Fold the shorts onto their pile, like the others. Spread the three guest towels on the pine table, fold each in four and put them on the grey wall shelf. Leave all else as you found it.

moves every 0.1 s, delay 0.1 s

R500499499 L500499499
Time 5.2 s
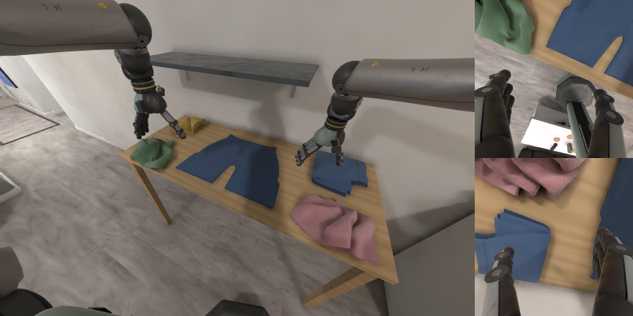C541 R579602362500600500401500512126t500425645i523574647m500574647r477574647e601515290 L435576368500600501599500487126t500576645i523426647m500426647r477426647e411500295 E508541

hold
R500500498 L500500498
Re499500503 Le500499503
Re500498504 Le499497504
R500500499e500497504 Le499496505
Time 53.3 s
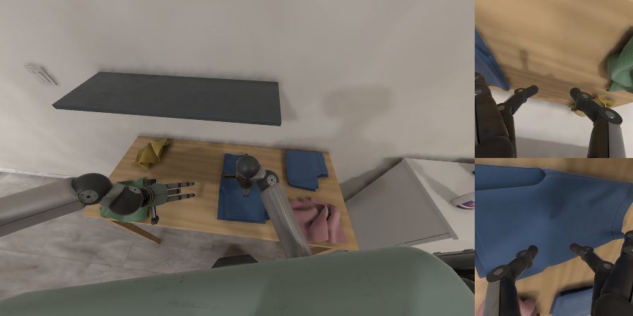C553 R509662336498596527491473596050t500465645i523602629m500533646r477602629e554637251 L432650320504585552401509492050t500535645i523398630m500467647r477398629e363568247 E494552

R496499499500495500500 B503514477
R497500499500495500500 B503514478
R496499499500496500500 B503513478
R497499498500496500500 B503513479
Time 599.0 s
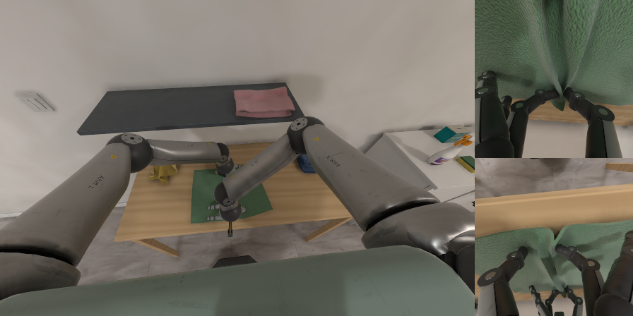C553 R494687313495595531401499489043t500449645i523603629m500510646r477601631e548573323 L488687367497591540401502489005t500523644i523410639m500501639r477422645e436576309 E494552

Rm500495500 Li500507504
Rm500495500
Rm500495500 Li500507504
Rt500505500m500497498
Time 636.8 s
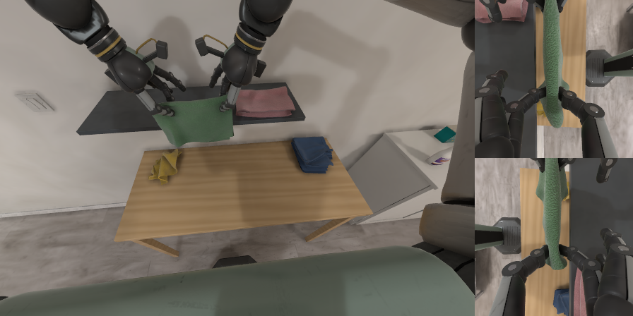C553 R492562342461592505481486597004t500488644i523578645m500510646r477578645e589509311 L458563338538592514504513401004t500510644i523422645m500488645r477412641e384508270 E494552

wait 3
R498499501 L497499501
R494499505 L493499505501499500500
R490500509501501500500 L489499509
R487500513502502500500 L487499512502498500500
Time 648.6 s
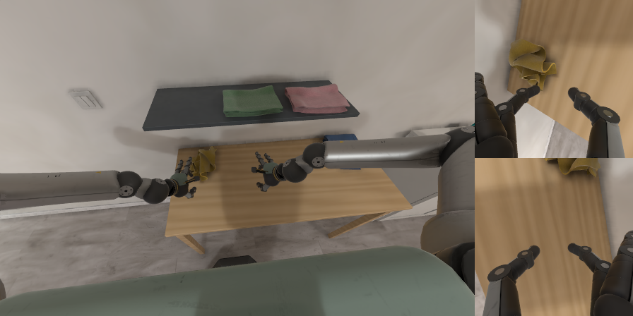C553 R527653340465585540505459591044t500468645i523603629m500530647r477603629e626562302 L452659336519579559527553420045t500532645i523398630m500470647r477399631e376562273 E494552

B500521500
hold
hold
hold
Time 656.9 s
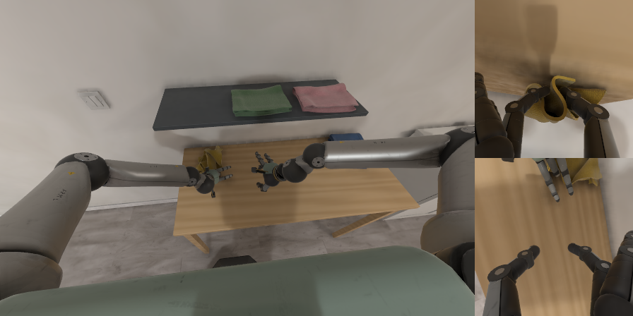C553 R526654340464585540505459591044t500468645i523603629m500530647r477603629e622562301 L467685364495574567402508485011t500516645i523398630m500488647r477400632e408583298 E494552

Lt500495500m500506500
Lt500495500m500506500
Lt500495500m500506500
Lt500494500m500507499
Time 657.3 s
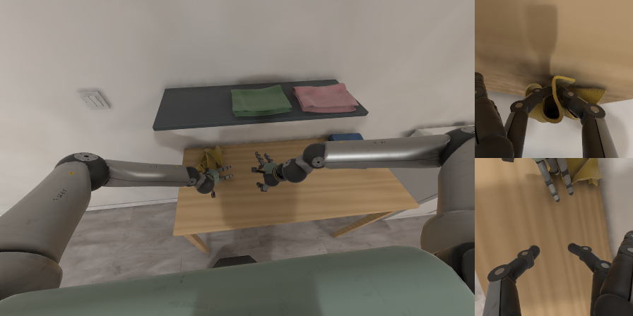C553 R526654340464585540505459591044t500468645i523603629m500530647r477603629e622562301 L467685364495574567402508485002t500512646i523398630m500493648r477400632e408583298 E494552

Lt500493499
Lt500492497m500512495
Lt500482491i500505504m500528484r500501500
Lt500474485i500506505m500540472r500503503
Lt500472484i500506505m500543469r500506504
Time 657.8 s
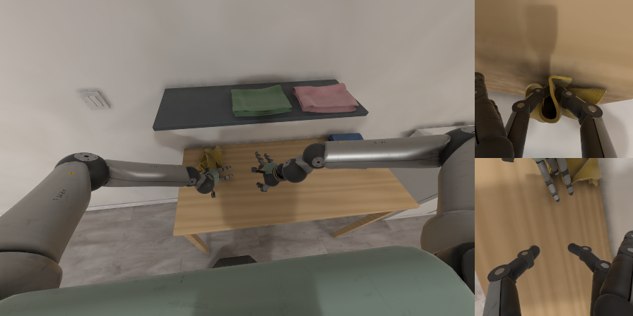C553 R526654340464585540505459591044t500468645i523603629m500530647r477603629e622562301 L467685364495574567402508485000t500510646i523399630m500492649r477401632e408583298 E494552

Lt500473484i500506505r500505504
Li500507505r500506504
Li500507505r500507504
Li500507504r500505503
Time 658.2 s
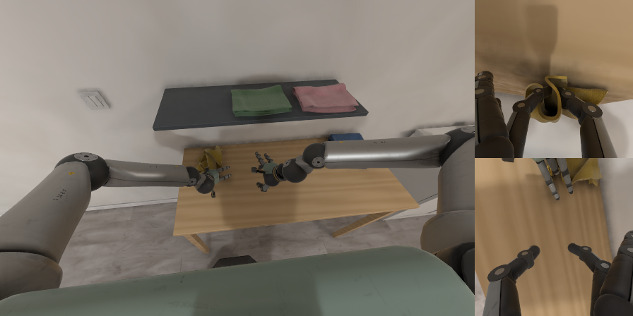C553 R526654340464585540505459591044t500468645i523603629m500530647r477603629e622562301 L467685364496574567402508485000t500508645i523408637m500493649r477409638e408583298 E494552

Li500507504r500506503
Li500507504r500507504
Li500507504
Li500506503r500506503
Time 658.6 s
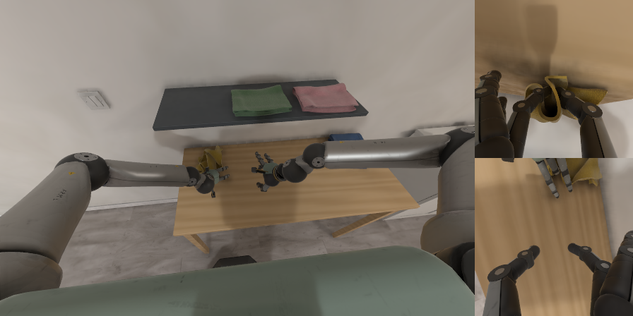C553 R526654340464585540505459591044t500468645i523603629m500530647r477603629e622562301 L467685364495574567402508485000t500508645i523416642m500493649r477416643e408583298 E494552

R500499499500500501500t500496500m500503500 L500497497499500499500
R500499498500500502500t500493500m500507500 L500492495498499498500i500503501
R501499497500500503500t500490500m500510500 L500485492496498496500i500502501r500502501e491494498
R502499496500499505500t500488500m500512500 L500479489495497494500i500502501e486492496
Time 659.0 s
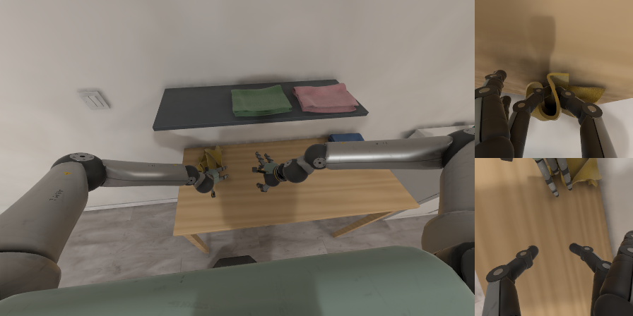C553 R526654340463584540506459591052t500464645i523603629m500534647r477603629e623562300 L468683362497575566402510483000t500508645i523421645m500493649r477421645e407582298 E494552

R502500495499499506500t500490500m500510500 L499474486493496492500e482492493
R502500494499500507500 L499471484492495491500e481492492
R501500494499500508500 L500470483491495490500e482491492
R501500495499499509500 L501471483490495489500e485490493
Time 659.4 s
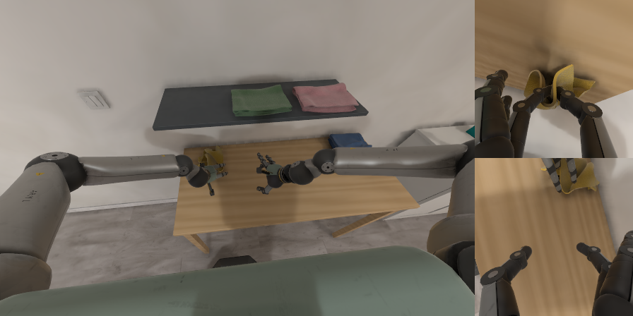C553 R527654338455580538509461592073t500454645i523603629m500545647r477603629e628563295 L468672356503582557405520476000t500508645i523422645m500493649r477422645e399578295 E494552

R501499495500499509500 L501473484489494489500
R501500494500499509500 L501475483489494489500
R500500495499499509500 L502475483489494489500
R500500495499500509500 L502475483489494488500
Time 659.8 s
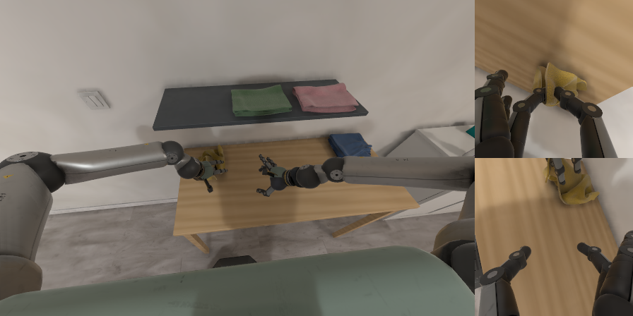C553 R528654336444574536513464592074t500454645i523603629m500545647r477603629e633565288 L469660349513589545412531464000t500508645i523422645m500493649r477422645e392574291 E494552

R500499495500500509500 L502475483489494488500
R500499494500499508500 L502476483489495489500
R500500494499499509500 L502476484489495489500
R500500495499499509500 L502475485489494488500e487489491
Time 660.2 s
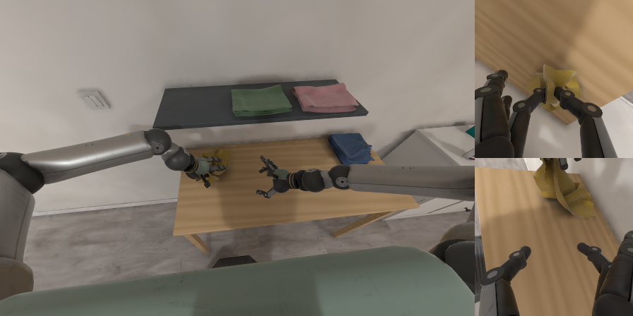C553 R527654334434567535516467593074t500453645i523603629m500545647r477603629e636566283 L470650342526591532422539451000t500508645i523422645m500493649r477422645e386570288 E494552

R500500495499500509500 L502474485489494488500
R499500495499500509500 L502473484489494488500
R499501494499499509500 L502472483489494488500
R500501494500499508500 L502472483490494488500
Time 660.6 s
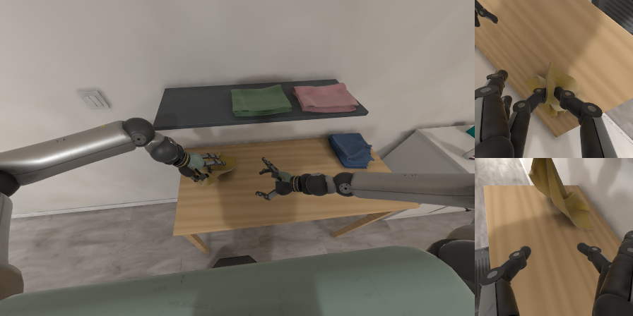C553 R527654332425558533520472594074t500453645i523603629m500545647r477603629e637568280 L472638335541589520435544437000t500508644i523422645m500493649r477422645e380566283 E494552

R500501494500500508500 L502472484490495488500
R499501495499500509500 L503472484489495489500
R499502495499499509500 L503471485489494489500
R499502494499499509500 L503470487489494488500
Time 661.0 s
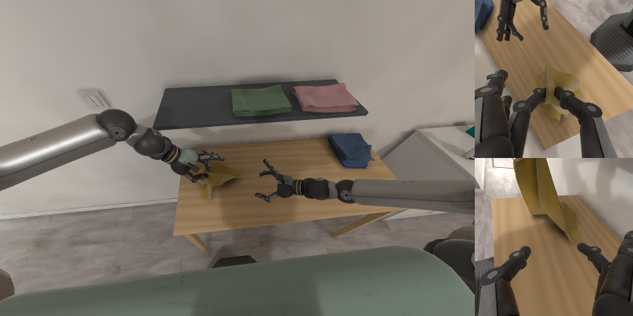C553 R527654331418548532523476594074t500453645i523603629m500545647r477603629e638570278 L474625328555583511449543426000t500508644i523422645m500494649r477422645e375564277 E494552

R499502494500499509500 L503470489489495488500
R498501494500500509500 L502469491489495488500e492495489
R499501494499500509500 L502469494490494488500e492493489
R499501494499499509500 L502468496490494489500
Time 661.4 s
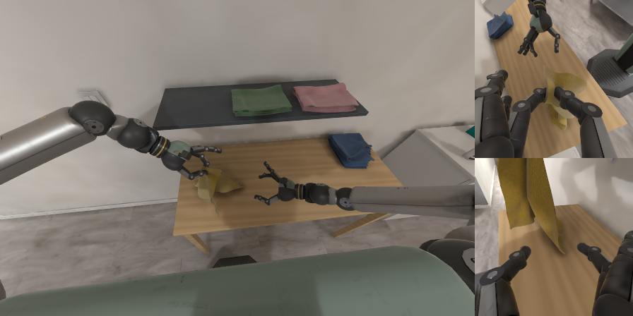C553 R527655328412536531525480595074t500453645i523603629m500545647r477603629e637573278 L475612324568573503463538415000t500508645i523422645m500494649r477422645e371562271 E494552

R499502494499499509500 L502467497490495490500
R499502494499499509500 L502466498491495489500
R499502494499500510500 L502466498491495489500
R499501493500500510500e493513504 L502465498491495489500
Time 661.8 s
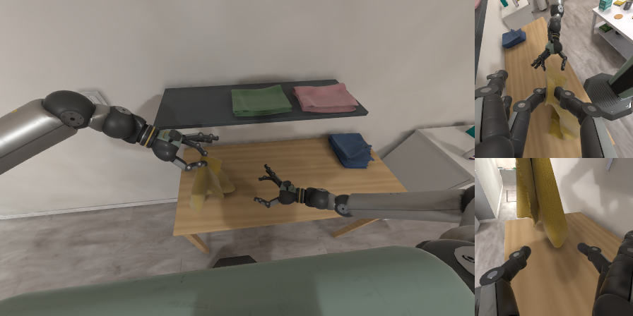C553 R526656326407525529526485596074t500453645i523603629m500545647r477603629e636577278 L476597323579561500476531408000t500508645i523422645m500494649r477422645e368560267 E494552

R500501493500499510500 L502464498491495490500
R499502494499499510500 L502464498490495490500
R499502495499500509500 L502465499491496490500
R499501496499500508500 L502466500492496491500
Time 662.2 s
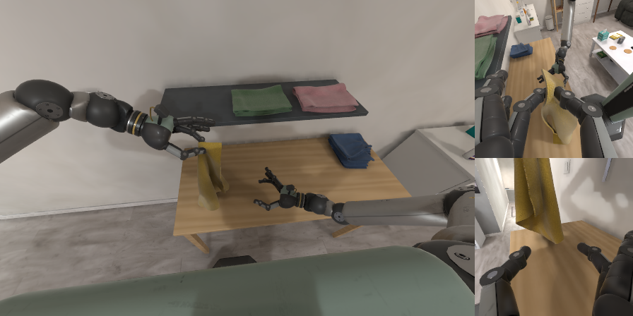C553 R526656323404511527527491596074t500453645i523603629m500545647r477603629e633583279 L477581323588548498487520403000t500508645i523422645m500494649r477422645e366559263 E494552

R499501496499499508500 L501466501493496492500
R499501496500499507500 L501465502495497493500
R499502496500500506500 L501465504496497494500e500494503
R499502496499500505500 L501465506495497494500
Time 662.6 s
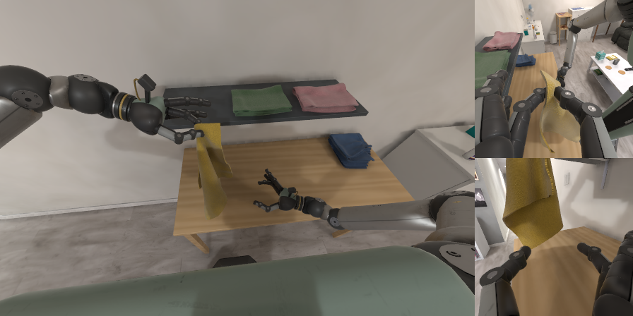C553 R526657322404501526526495596074t500453645i523603629m500545647r477603629e630589278 L478566324593538499494512401000t500508645i523422645m500494649r477422645e366559262 E494552

R499501496499500506500 L500466508495497494500
R500501497500500506500 L500466509495498494500
R499501497500500505500 L500468509496498495500
R499500498500500504500 L500472509496498496500
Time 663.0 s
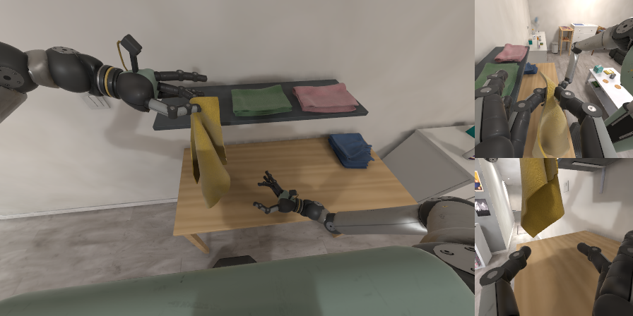C553 R525658321404493526526498596074t500453645i523603629m500545647r477603629e628594277 L478551328596529500499505400000t500508645i523422645m500494649r477422645e367557265 E494552

R499501497500500504500 L500477507497498496500
R499500498500500503500 L500483505498498497500
R500500499500500502500 L499489502e505505506
L499495500499499499500e503505503
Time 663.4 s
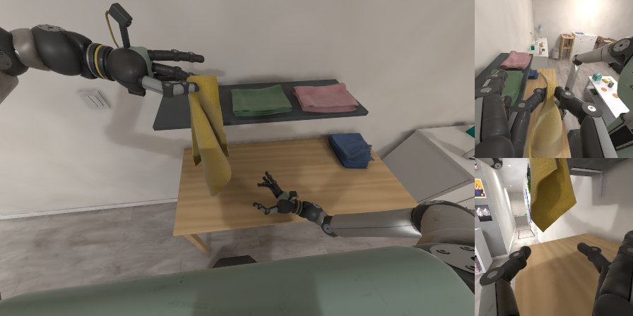C553 R525658321404488526526500596074t500453645i523603629m500545647r477603629e626598276 L478542331597525502502500400000t500508645i523422645m500494649r477422645e369556268 E494552

hold
hold
hold
hold
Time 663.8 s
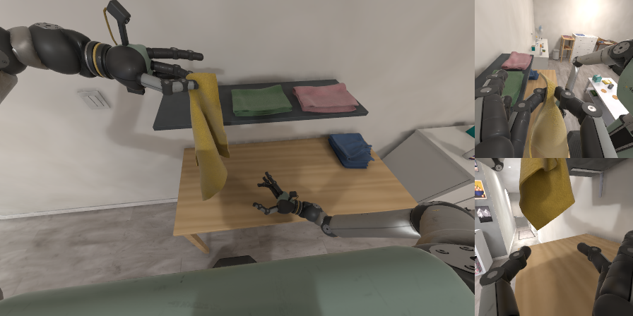C553 R525658320404487526526500596074t500453645i523603629m500545647r477603629e626598276 L478541331597524502502500400000t500508645i523422645m500494649r477422645e369557269 E494552

hold
L501500498
L502500498
hold
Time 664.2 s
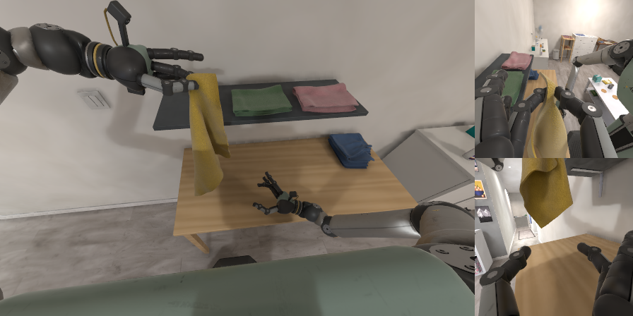C553 R525658320404487526526500596074t500453645i523603629m500545647r477603629e626598276 L478541331597524502502500400000t500508645i523422645m500494649r477422645e369557269 E494552

hold
R500499499
hold
hold
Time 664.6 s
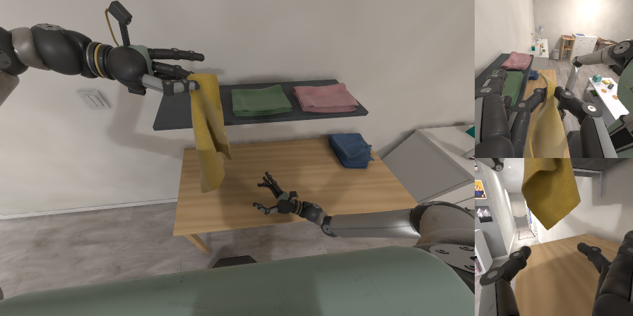C553 R525658320404487526526500596074t500453645i523603629m500545647r477603629e626598276 L478541331597524502502500400000t500508645i523422645m500494649r477422645e369557269 E494552

hold
hold
hold
hold
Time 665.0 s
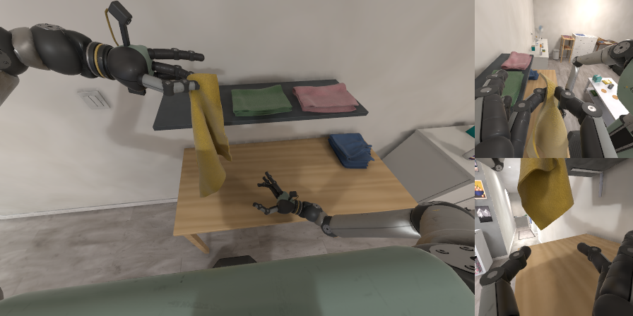C553 R525658320404487526526500596074t500453645i523603629m500545647r477603629e626598276 L478541331597524502502500400000t500508645i523422645m500494649r477422645e369557269 E494552

hold
hold
hold
hold
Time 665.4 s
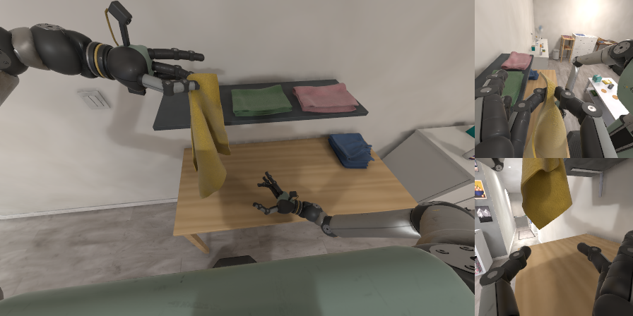C553 R525658320404487526526500596074t500453645i523603629m500545647r477603629e626598276 L478541331597524502502500400000t500508645i523422645m500494649r477422645e369557269 E494552

hold
hold
hold
hold
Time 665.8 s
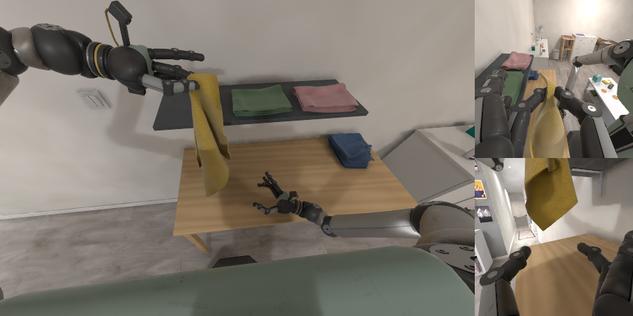C553 R525658320404487526526500596074t500453645i523603629m500545647r477603629e626598276 L478541331597524502502500400000t500508645i523422645m500494649r477422645e369557269 E494552

hold
hold
hold
hold
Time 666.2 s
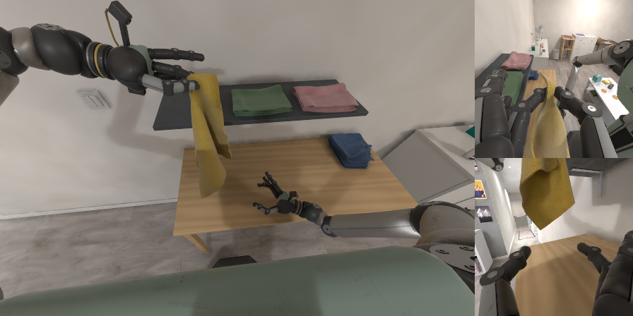C553 R525658320404487526526500596074t500453645i523603629m500545647r477603629e626598276 L478541331597524502502500400000t500508645i523422645m500494649r477422645e369557269 E494552

hold
hold
hold
hold
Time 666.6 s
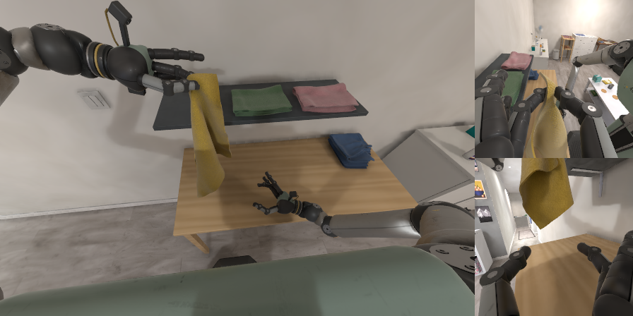C553 R525658320404487526526500596074t500453645i523603629m500545647r477603629e626598276 L478541331597524502502500400000t500508645i523422645m500494649r477422645e369557269 E494552

hold
hold
hold
hold
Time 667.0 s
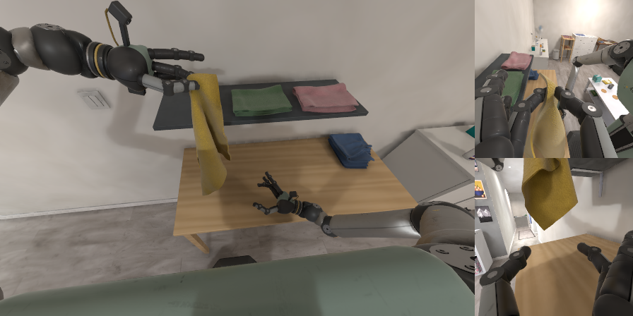C553 R525658320404487526526500596074t500453645i523603629m500545647r477603629e626598276 L478541331597524502502500400000t500508645i523422645m500494649r477422645e369557269 E494552

hold
hold
hold
hold
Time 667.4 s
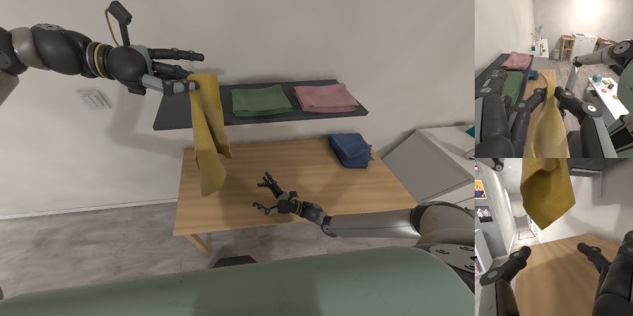C553 R525658320404487526526500596074t500453645i523603629m500545647r477603629e626598276 L478541331597524502502500400000t500508645i523422645m500494649r477422645e369557269 E494552

hold
hold
hold
hold
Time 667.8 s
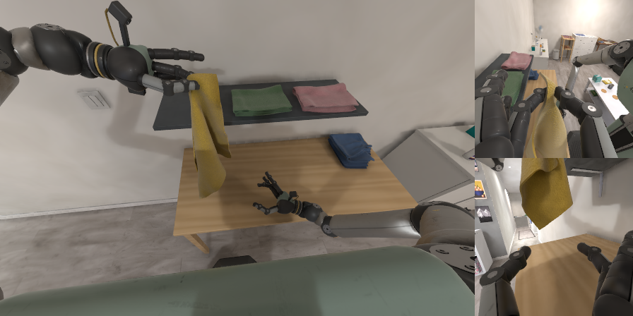C553 R525658320404487526526500596074t500453645i523603629m500545647r477603629e626598276 L478541331597524502502500400000t500508645i523422645m500494649r477422645e369557269 E494552

hold
hold
hold
hold
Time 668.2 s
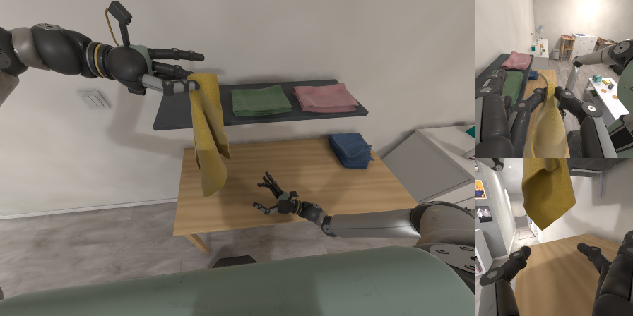C553 R525658320404487526526500596074t500453645i523603629m500545647r477603629e626598276 L478541331597524502502500400000t500508645i523422645m500494649r477422645e369557269 E494552

hold
R500499499 L499499499502501502500
R500498499 L499500499504503503500
R501497499 L500501499506504505500
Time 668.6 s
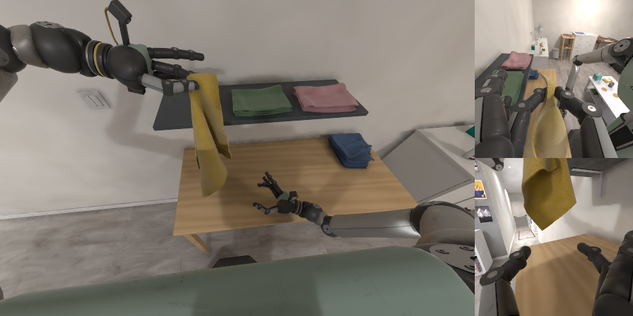C553 R525658320404487526526500596074t500453645i523603629m500545647r477603629e626598276 L478541331597526501501502400000t500508645i523422645m500494649r477422645e369557269 E494552

R501497498 L500502498508505507500
R501496498 L499502498510506508500
R502496498 L499502499511507509500
R502496498 L499502499511507509500
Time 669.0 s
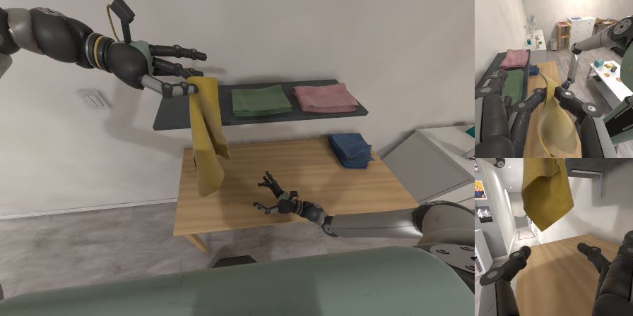C553 R525656320404487526526500596074t500453645i523603629m500545647r477603629e626597276 L478543331593536497492514401000t500508645i523422645m500494649r477422645e371551272 E494552

R501496498 L499502498511507509500
R501496499 L499503498512507510500
R501497498 L499502499512507510500
R501497498 L500501499512507510500
